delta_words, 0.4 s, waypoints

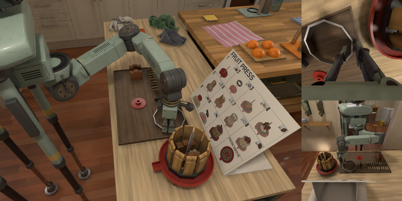R 74 652 497, 0 100 1, -14 1 -99, 23. Base. Camera 702, 0 71 70, 100 0 0

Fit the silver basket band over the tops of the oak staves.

R down 13 near 1 tipaway 0 B500500500
